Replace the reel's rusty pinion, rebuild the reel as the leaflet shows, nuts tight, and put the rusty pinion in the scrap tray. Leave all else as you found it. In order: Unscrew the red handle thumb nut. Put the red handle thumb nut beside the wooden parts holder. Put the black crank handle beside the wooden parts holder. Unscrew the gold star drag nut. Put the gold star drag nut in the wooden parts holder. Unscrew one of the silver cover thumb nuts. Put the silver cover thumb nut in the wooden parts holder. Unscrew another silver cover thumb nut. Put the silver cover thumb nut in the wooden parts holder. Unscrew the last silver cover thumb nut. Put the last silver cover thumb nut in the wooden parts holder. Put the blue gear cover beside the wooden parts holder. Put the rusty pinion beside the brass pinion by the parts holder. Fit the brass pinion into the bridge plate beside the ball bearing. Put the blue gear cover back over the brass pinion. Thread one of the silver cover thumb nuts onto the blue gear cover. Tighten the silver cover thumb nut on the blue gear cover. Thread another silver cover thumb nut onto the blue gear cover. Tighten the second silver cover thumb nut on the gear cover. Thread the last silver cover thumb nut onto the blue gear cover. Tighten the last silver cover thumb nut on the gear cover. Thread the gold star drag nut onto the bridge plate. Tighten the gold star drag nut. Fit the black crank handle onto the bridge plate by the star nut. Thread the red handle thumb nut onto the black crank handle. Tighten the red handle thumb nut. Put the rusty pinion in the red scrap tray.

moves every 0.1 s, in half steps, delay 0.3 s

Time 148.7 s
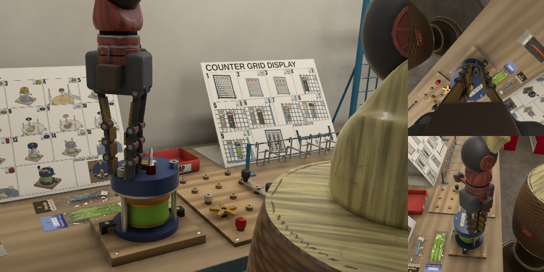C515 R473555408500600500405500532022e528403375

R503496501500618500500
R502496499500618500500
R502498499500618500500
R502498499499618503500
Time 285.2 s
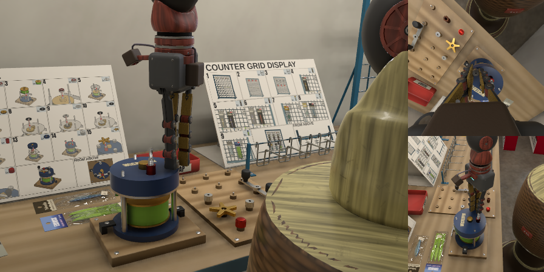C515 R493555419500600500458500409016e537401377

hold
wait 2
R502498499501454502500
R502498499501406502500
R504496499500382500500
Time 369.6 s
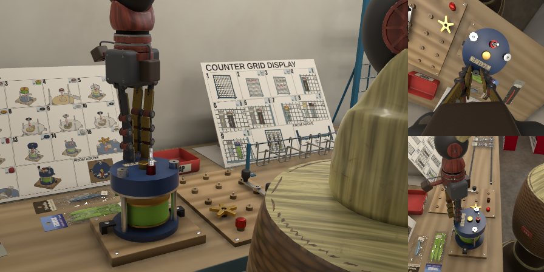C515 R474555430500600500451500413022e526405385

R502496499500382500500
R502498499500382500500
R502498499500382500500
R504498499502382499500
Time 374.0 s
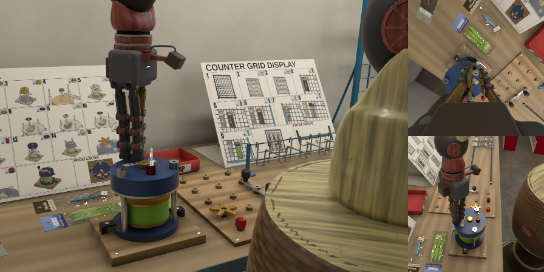C515 R474555430500600500540500592015e526406385

R503498497498618501500
R501498497498618501500
R501498497500620500500
R501498497500620500500
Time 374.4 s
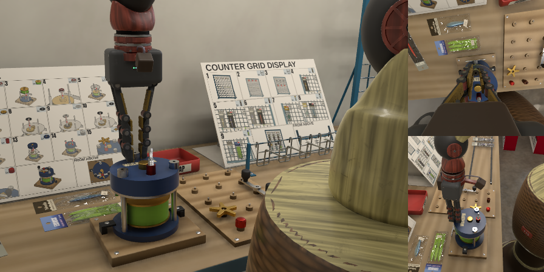C515 R474555430500600500595500532015e526406385

R502498499498618501500
R502498499498618501500
R502498499500618500500
R502498499500618500500
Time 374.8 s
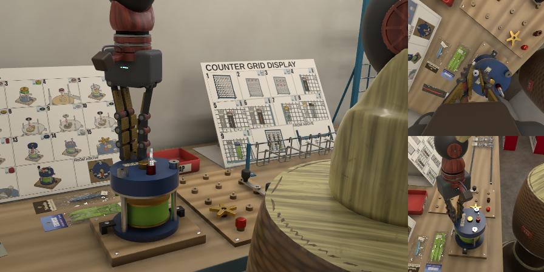C515 R474555430500600500592500460015e526406385

R502498499500618500510
R502498499500618500507
R502498499500610500500
R502498499500572500500
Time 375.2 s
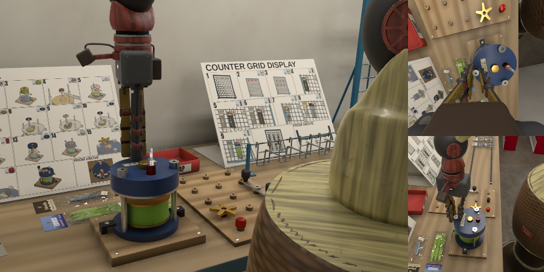C515 R474555430500600500522500403015e526406385

R502496499500530500500
hold
hold
hold
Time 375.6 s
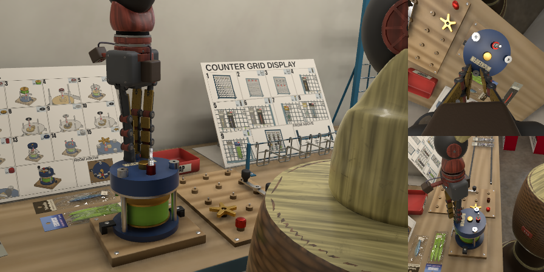C515 R474556430500600500453500412022e525406385

hold
R501498497500454500500
R501498497500408500500
R502496499500386500500
R502496499501384502500
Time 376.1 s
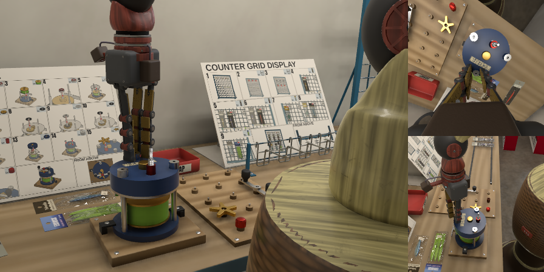C515 R474555430500600500453500412022e525406385

R502496499501384502500
R504498499502384499500
R503498501502384499500
R502498499500384500500
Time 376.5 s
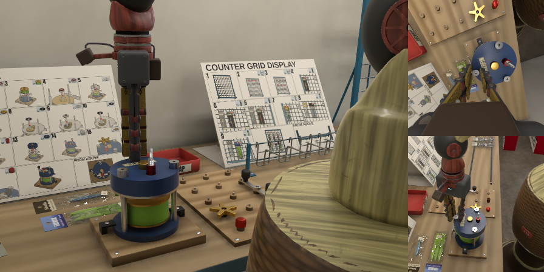C515 R474555429500600500530500404022e526406385

R502496499500384500500
R502496499500384500500
R502496499500384500500
R502498499500384500500
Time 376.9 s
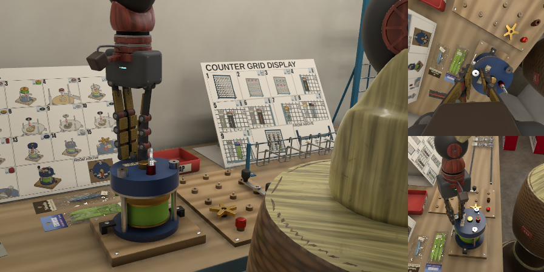C515 R474556430500600500590500456022e526406385

R502498499502382499500
R502498499502382499500
R502496499500384500500
R502496499500384500500
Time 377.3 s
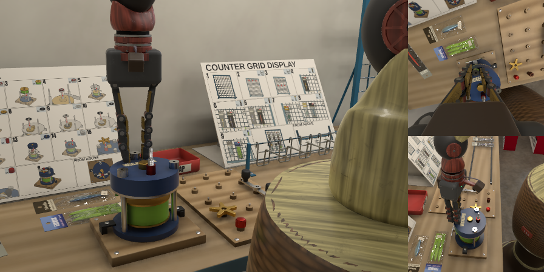C515 R474556430500600500593500536022e526406385

R502496499500384500500
R502498499500384500500
R500498500500384500500
R502498499503384501500
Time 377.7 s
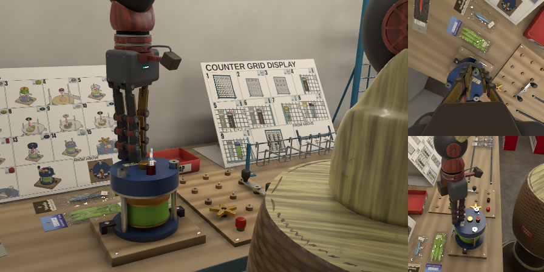C515 R474555430500600500537500593022e526406386

R501496497503384501500
R503496497500384500500
R502496499500384500500
R500498500500384500487
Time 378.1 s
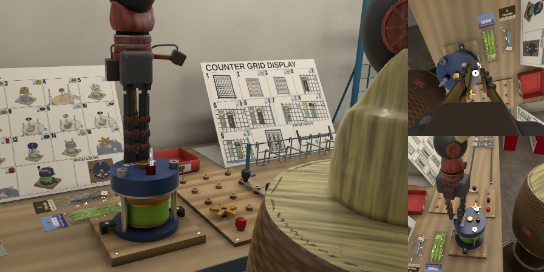C515 R474556430500600500458500591022e525406386

R502498499502384499500
R501498497502390499500
R501496497500428500500
hold
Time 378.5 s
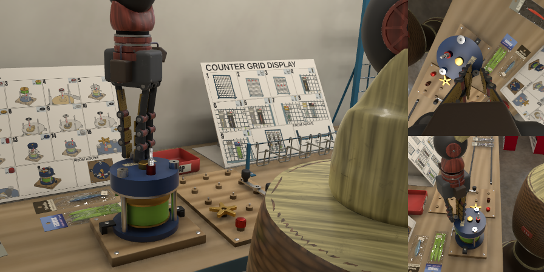C515 R474556430500600500405500531022e526406386

hold
hold
hold
hold
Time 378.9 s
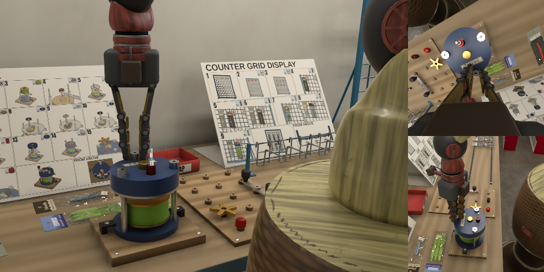C515 R474556430500600500401500489016e525406386

R504496499501542502500
R502496499501586502500
R502496499500608500500
R502496499500610500500
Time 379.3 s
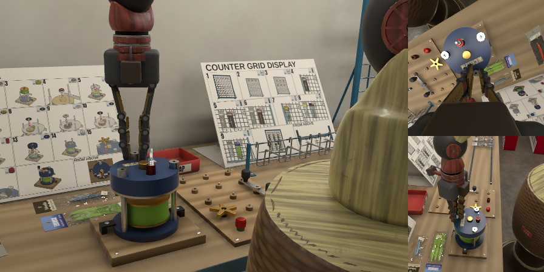C515 R474556430500600500400500491015e525406386

R504496499498610501500
R504496499498610501500
R504496499498608501500
R504496499500608500500
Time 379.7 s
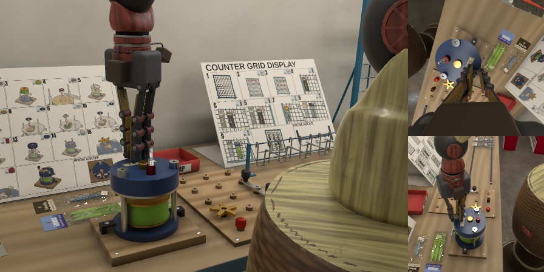C515 R474556430500600500421500561015e526406385

R504496499500610500500
R504496499498610501500
R504496499498610501500
R504496499498610501500
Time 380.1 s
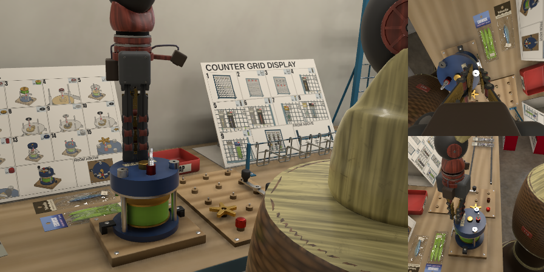C515 R474556430500600500486500599015e526406385

R504496499498610501500
R504496499498610501500
R504496499498610501500
R501496497498608501500
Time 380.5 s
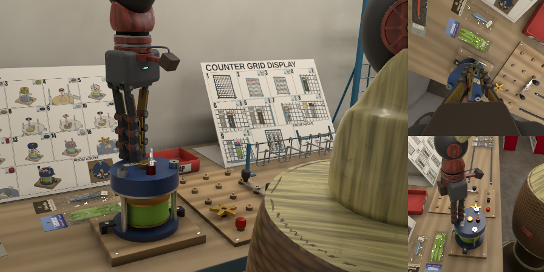C515 R474556430500600500559500581015e526406385

R501496497500608500500
R501496497500610500500
R502496499500610500500
R502496499500610500500
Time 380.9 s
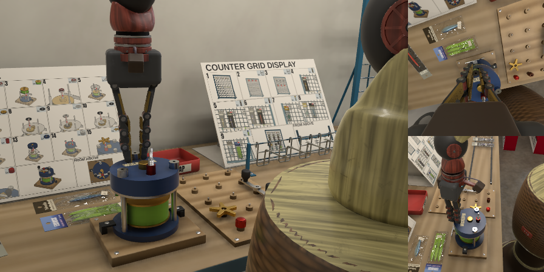C515 R474556430500600500599500517015e526406385

R502496499500610500500
R502496499500610500500
R502496499501610502500
R502496499501602502500
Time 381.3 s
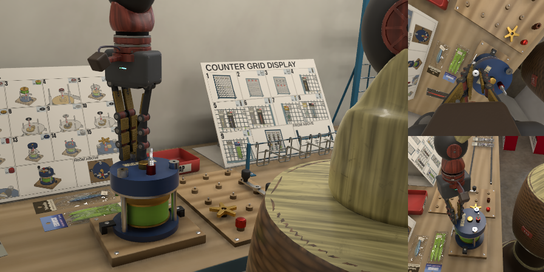C515 R474556430500600500582500443015e525406385

R502496499500566500500
R502496499500528500500
hold
hold
